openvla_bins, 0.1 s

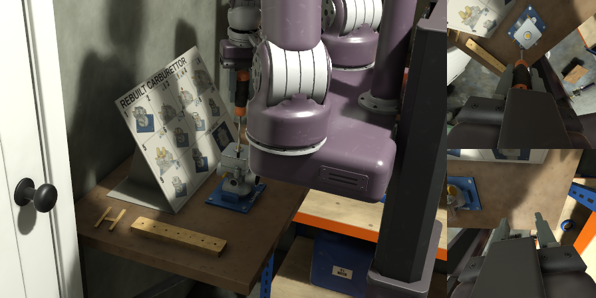R 121 -130 1660, -3 88 47, 18 -46 87, 50. L 39 -120 1388, -3 88 47, 98 -7 19, 32. Base. Camera 852, 3 -88 -48

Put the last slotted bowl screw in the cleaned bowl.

128 128 128 128 128 128 135 128 128 128 128 128 128 63 128 128 128
